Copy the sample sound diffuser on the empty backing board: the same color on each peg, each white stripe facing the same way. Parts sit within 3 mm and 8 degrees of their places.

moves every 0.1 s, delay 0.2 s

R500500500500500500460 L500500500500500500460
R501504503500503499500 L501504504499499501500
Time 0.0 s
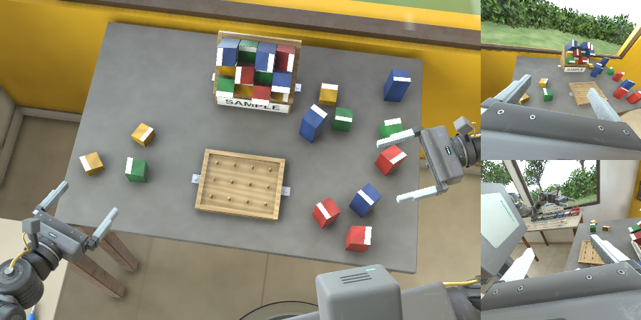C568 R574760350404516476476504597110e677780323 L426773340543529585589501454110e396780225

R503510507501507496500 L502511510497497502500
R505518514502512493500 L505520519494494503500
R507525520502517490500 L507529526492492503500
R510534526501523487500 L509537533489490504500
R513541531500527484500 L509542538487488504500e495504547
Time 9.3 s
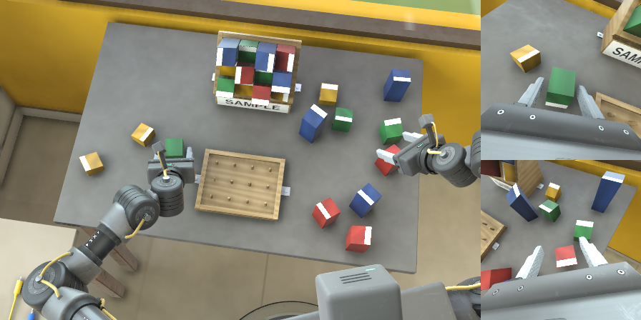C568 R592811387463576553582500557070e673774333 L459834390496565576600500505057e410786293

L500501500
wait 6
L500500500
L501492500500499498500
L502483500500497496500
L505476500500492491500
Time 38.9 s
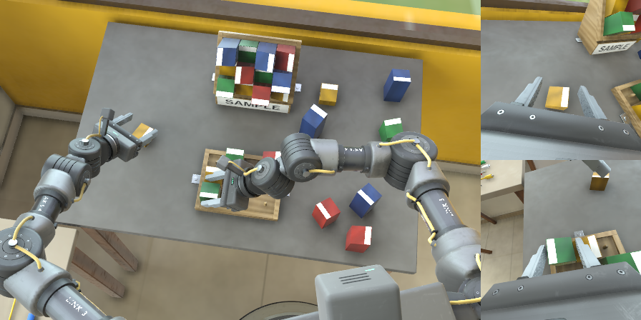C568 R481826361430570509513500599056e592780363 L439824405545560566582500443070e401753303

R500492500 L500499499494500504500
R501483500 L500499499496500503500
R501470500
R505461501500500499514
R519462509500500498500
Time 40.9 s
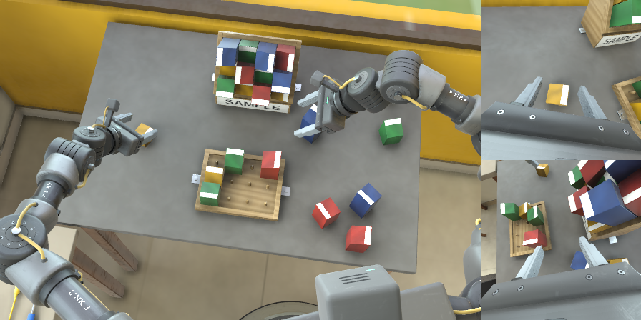C568 R538801401440580508513500599070e633753368 L439824405540571558583500444070e404747307

R530507548499500496500
R528518546
R523534537500501497500
R518545528
R511548517
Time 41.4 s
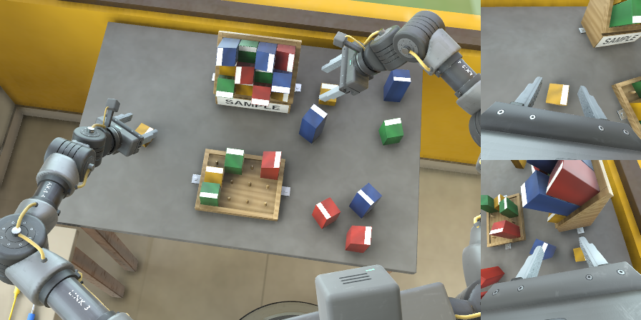C568 R553803424444583506512501599070e628745371 L439824405540571558583500444070e404747307

R506543509501500499500
R502532504501500499500
R500521501
R500511501
R500505500
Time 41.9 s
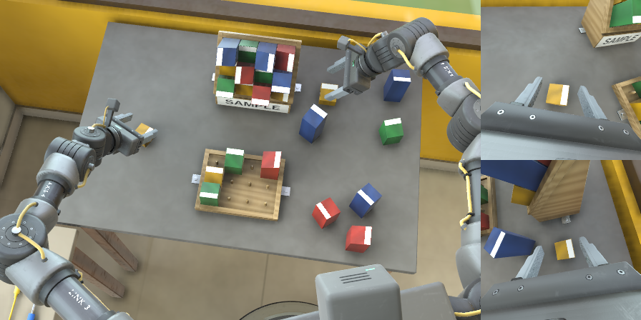C568 R558822433446584506513501599070e619752372 L439824405540571558583500444070e404747307

hold
hold
hold
L500507500
L500515500
L500523499
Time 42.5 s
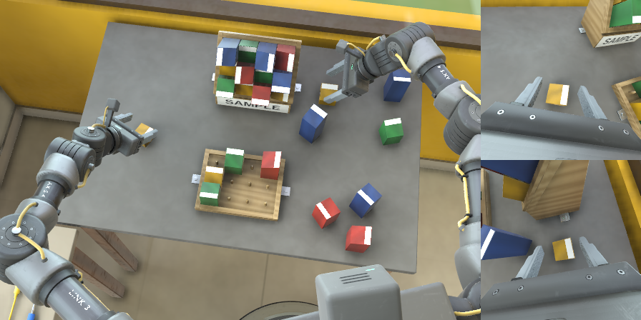C568 R558825433446584507513500599070e618753372 L439824405540571558583500444070e404747307

L500524499500500500491
L500521499
L500515500
hold
hold
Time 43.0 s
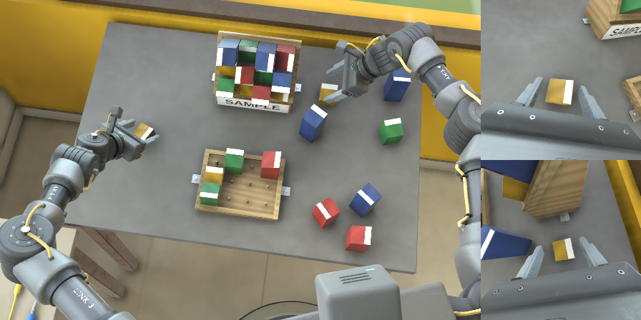C568 R558825433446584507513500599070e618753372 L439833404540571558582500443062e406753308

hold
L500500500500500500465
hold
hold
hold
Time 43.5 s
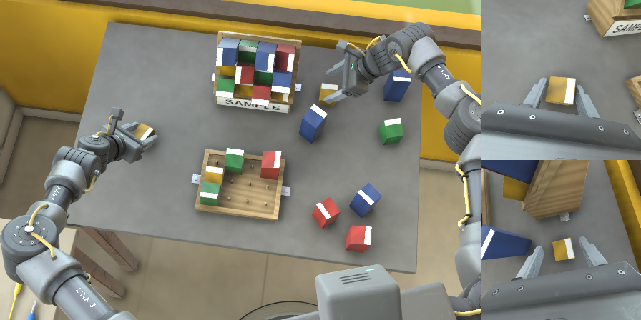C568 R558825433446584507513500599070e618753372 L439835405540571558582500443047e406754308

L501495499
L503487498500499500500
L509477494500498500500
L520471488500497500500
L532470481500495500500
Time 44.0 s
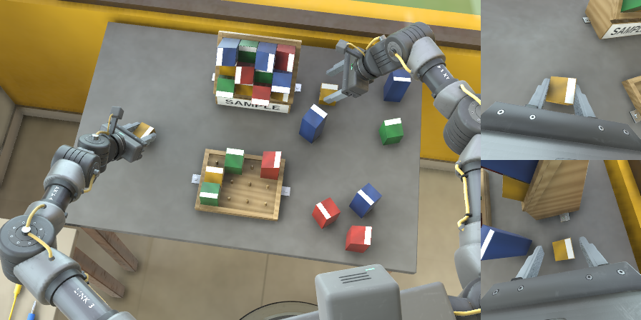C568 R558825433446584507513500599070e618753372 L440832404540571559583500444043e405753308

L541472475500493500500
L547476471500492500500
L549479470500492500500e500489501
L551482470500492500500e505490508
L551484470500492500500e509492514
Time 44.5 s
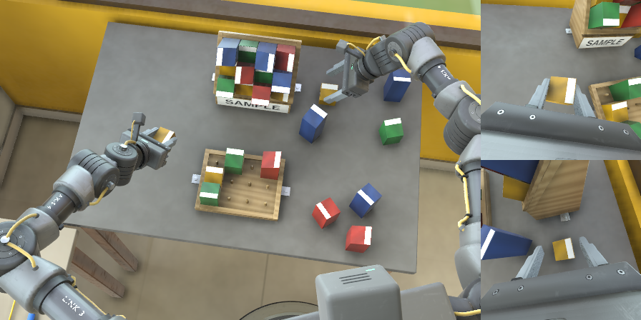C568 R558825433446584507513500599070e618753372 L457819394533571563588500453043e401746303

L551486469500492500500e516494520
L551487469499492500500e523490529
L552489469499491500500e536486539
L553491469499491500500e549481548
L552494469500491500500e565476554
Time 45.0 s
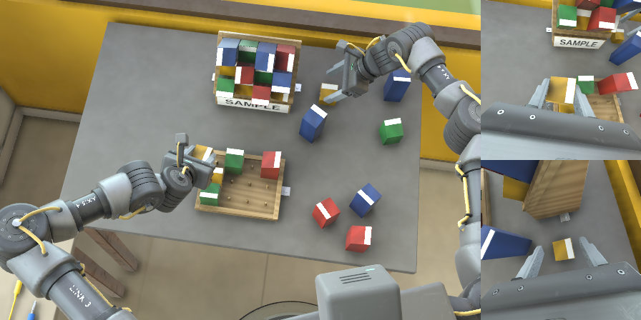C568 R558825433446584507513500599070e618753372 L481812379524571566594500466043e406742310

L549497471500492500500
L546502472500492501500
L546510472499492501500
L543517474500492501500e630481532
L533525481500493501500e614492517
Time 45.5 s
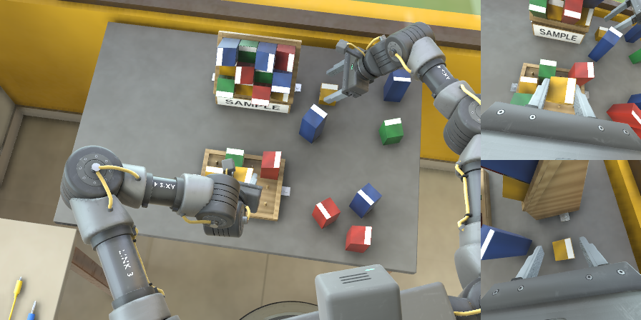C568 R558825433446584507513500599070e618753372 L505810365516570569598499478043e437732334

L520528489e582496505
L508525495500497501500e547502500
L502517497e524503499
hold
L500503499
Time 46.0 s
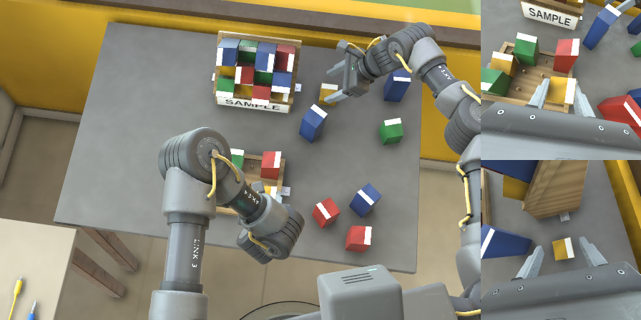C568 R558825433446584507513500599070e618753372 L517821358510570570599500486043e482728343

L500500500
hold
hold
L500501500
L500504500
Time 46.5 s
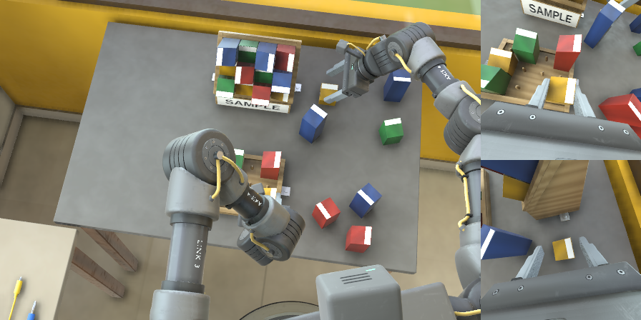C568 R558825433446584507513500599070e618753372 L517823358510571570599500486043e484729343

L500506500
L499506500
L499506500
L499507500
L500507500
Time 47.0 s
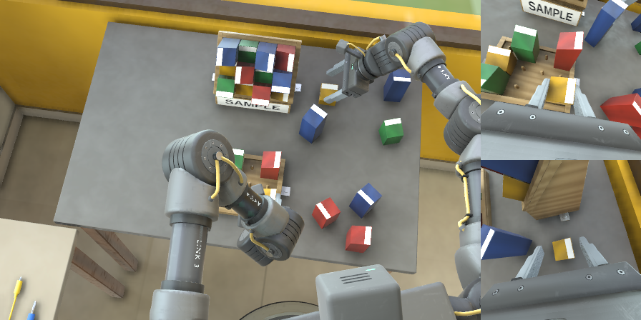C568 R558825433446584507513500599070e618753372 L517825358510571570599500486043e483730343

L500506500
L500506500
L500506500
L500507500
L500506500
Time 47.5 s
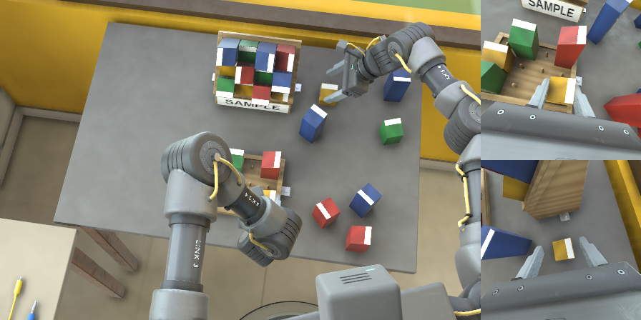C568 R558825433446584507513500599070e618753372 L517828358510571570599500486043e482734343

L500506500
L500506500
L500507500
L500505500
L500502500500500501500
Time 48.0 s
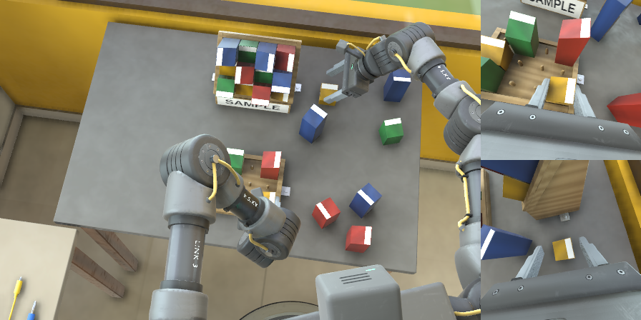C568 R558825433446584507513500599070e618753372 L517831358510571570599500486043e482737343

hold
hold
hold
L500500500
hold
hold
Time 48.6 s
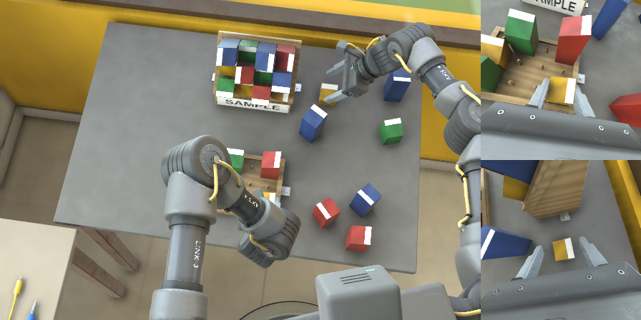C568 R558825433446584507513500599070e618753372 L517832358509571570599500486043e482738343

hold
R500507500 L500500500500500500513
R500514500
R500521500
R499522500500500500491
R499519500
R499514499500500500460 L500498500
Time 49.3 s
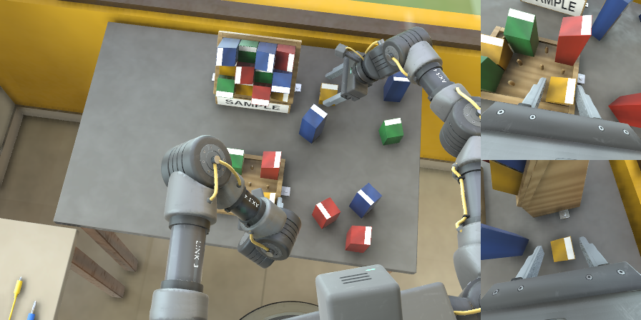C568 R558830433446584507513500599070e616755372 L517832358509571570599500486056e482738343

R500507500501500500464 L500491500
R501503500 L500482500
L499469500
L496460500500501500514
L483457499500506500500
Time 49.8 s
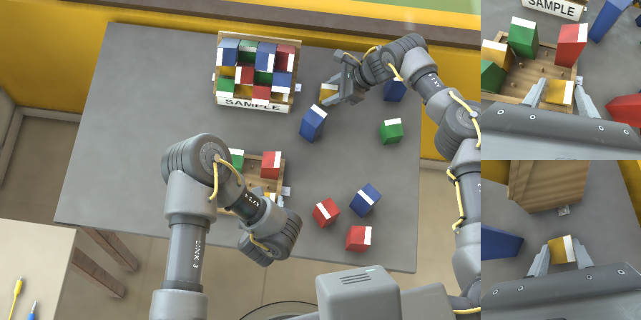C568 R558835433446584507513500599043e614758371 L517827358509571570599500486056e482735343

L470461498500511500500
L460470498500513500500e379490480
L460478499500514499500e365512465
R500500500 L461484498500514499500
R500493500 L460486498500515499500
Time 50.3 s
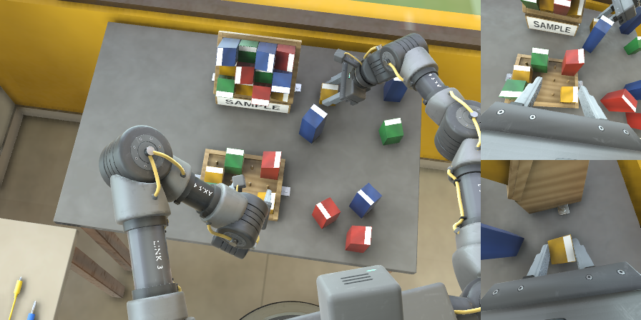C568 R558835433446584507513500599043e614758371 L506810358518571568596501474070e457721340

R500486500 L456487497500516499500
R499472500 L451487497501518499500
R499460498 L447487496501519499500
R499447496 L448489496501519499500
R498437494 L454491496501517499500e465501434
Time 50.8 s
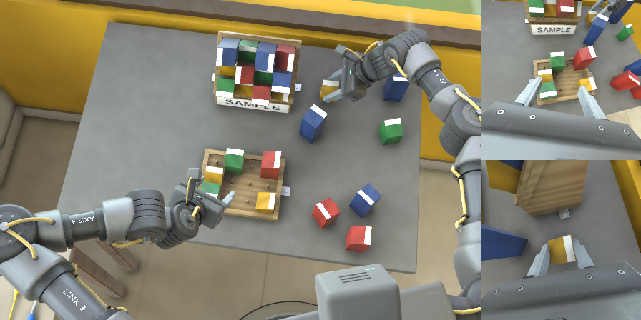C568 R558828433446584507513500599043e617756372 L486803356535571561587500450070e404736308

R495433486 L465494497501513499500e479499454
R490435476 L476496498500509499500e489497473
R484447463e525479494 L486498499
R478465450e524489494 L494499500500502500500
R472485440e520501493
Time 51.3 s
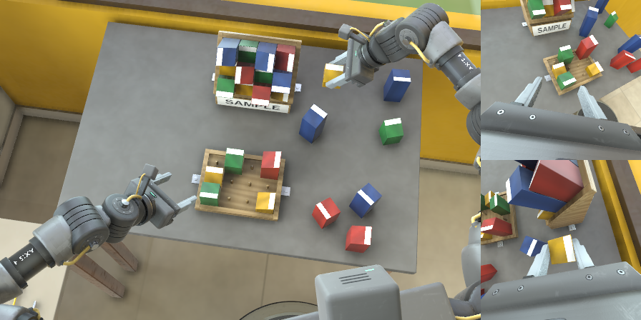C568 R556802428447584508513499599043e626742371 L468800354548570552574500432070e388737279

R469499435499500501500
R465509436
R461511438
R455512442
R451511445
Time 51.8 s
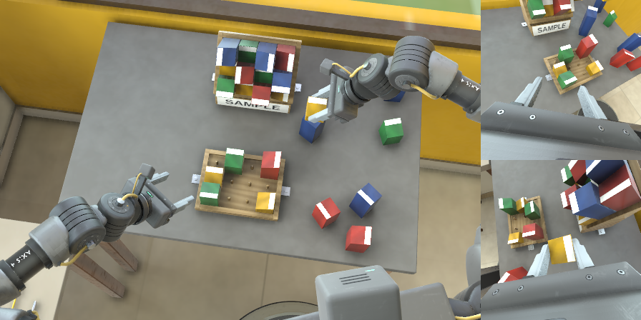C568 R541794398446584508514499599043e634743369 L467800354549570552572500431070e387737278

R447511451
R444510454
R441513458
R442516462
R447526467
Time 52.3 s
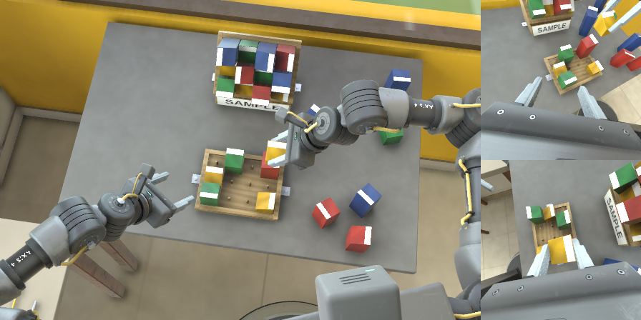C568 R520799375446584507513500599043e617748373 L467800354549570552572500431070e387737278

R457536472
R470541480
R483540489
R493533496
R498523499
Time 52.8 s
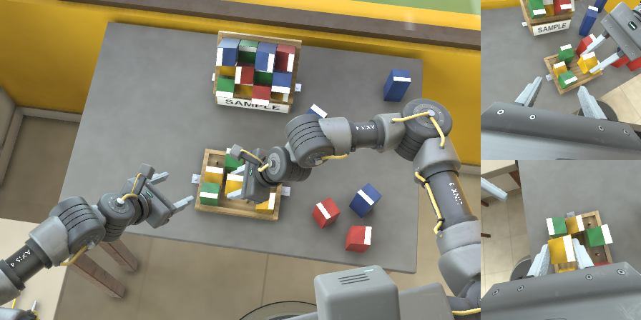C568 R496815360447584507513500599043e592758371 L467800354549570552572500431070e387737278

R500513500
hold
hold
hold
R500500500
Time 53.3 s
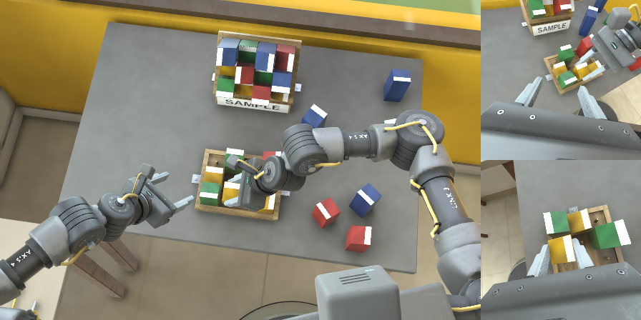C568 R495823359446584507513500599043e591765369 L467800354549570552572500431070e387737278

R499502500
R497504501
R497505501
R497505501
R497506500
R497506500
R497506500
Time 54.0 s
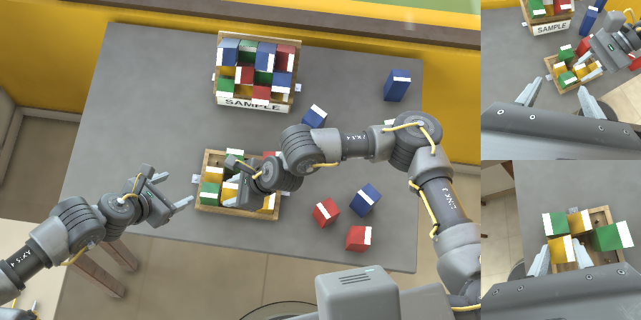C568 R494825359446584507513500599043e591767369 L467800354549570552572500431070e387737278

R498505501
R499506500
R500506500
R501506499
R500506500
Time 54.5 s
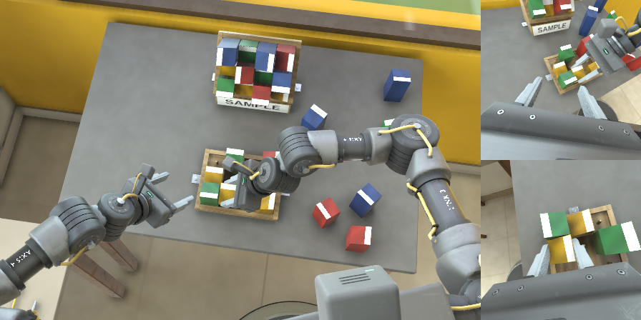C568 R493828359446584507513500599043e590768368 L467800354549570552572500431070e387737278

R500506500
R500506500
R500506500
R500506500
hold
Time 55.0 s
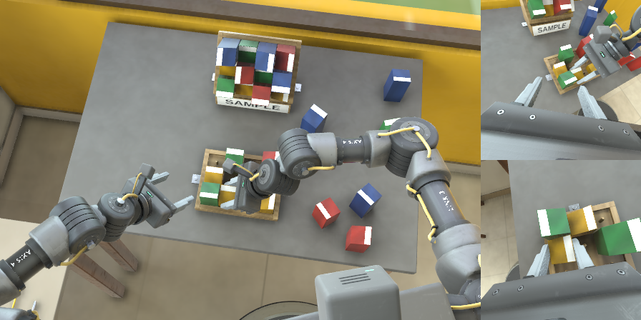C568 R493830359446584507513500599043e590770368 L467800354549570552572500431070e387737278

hold
R501502500500500500513
hold
hold
hold
hold
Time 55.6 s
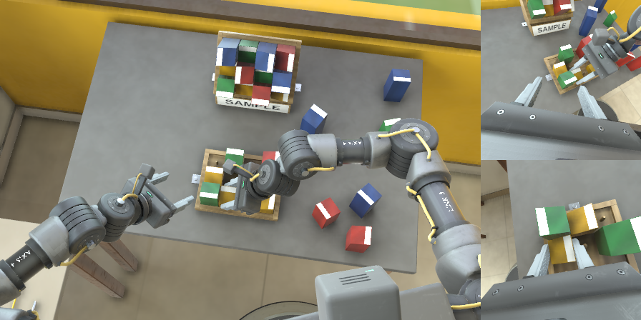C568 R493832359446584507513500599046e590771367 L467800354549570552572500431070e387737278

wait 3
R500498500
R500490500
R500480500 L502500500
R505468502500502500500 L509501499500501500500
R512461505500504500514 L519502498
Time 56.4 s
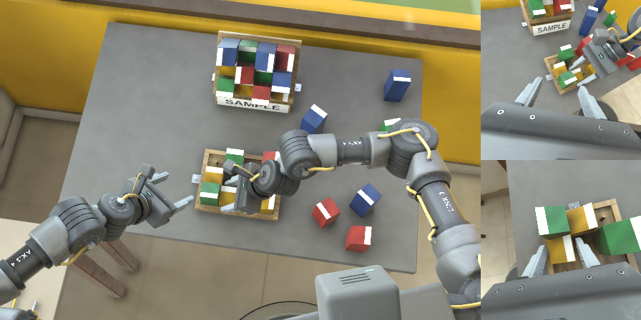C568 R493832359446584507513500599056e590771367 L467800354549570552572500431070e387737278

R526460512500509500500 L531504498500502500500
R538464517500513500500 L542505498500503500500
R548473522500516500500 L551506498500504500500e520502544
R553481524500518500500e542473505 L556507498500504500500
R556488525500519500500e546471503 L558508497500504500500
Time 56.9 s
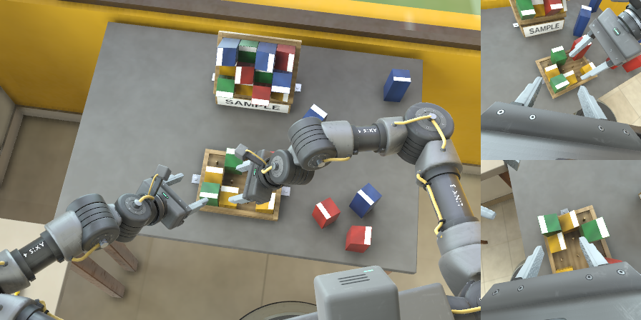C568 R501815363447584513523500597070e596760371 L477801354551570550571500429070e391739286

R557492525500519500500 L558508496500504500500
R558495525500519499500 L558508496500505500500
R557497524499519499500e544481495 L558507497500505500500
R558498525500519500500e544479491 L558507497500504500500
R558499525500519500500 L557507497500504501500
